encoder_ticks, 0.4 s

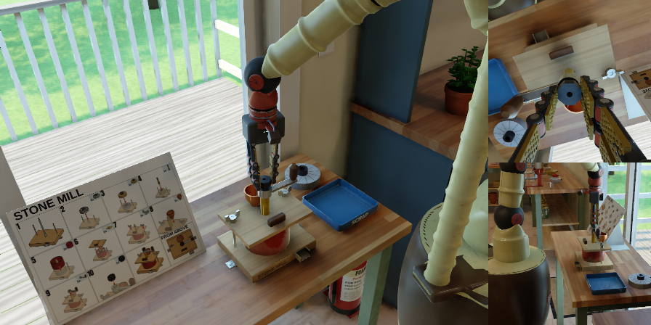R joints -55 10 25 97 0 47 49, 342 448 244, 0 1 -100, -9 100 1, 32. Torso joints 258. Camera -508 666 892, 81 -16 -56, -23 -97 -5
1423,2159,2335,3149,2052,2586,2611,32,258

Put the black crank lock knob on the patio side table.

1422,2159,2337,3146,2050,2591,2016,20,258
